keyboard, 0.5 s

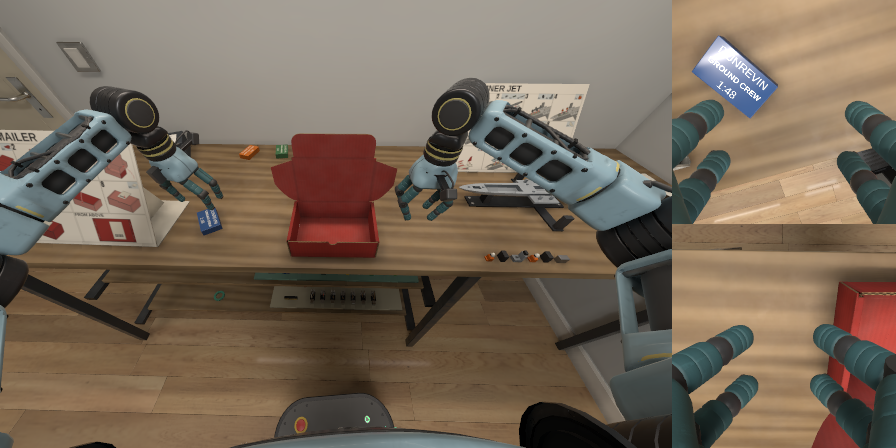R 185 357 363, -2 100 1, -100 -2 0, 35, tips 18 -26 131, 19 26 131, -19 26 131, -19 -26 131. L -344 374 429, 5 99 14, 94 -1 -33, 73, tips 19 45 131, 19 -44 131, -19 -45 131, -19 45 131. Base. Head -4 48. Camera 1341, 0 75 67, 100 0 0

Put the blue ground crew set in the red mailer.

R> x1 L> a41 f20 w33 i2 q38 j1
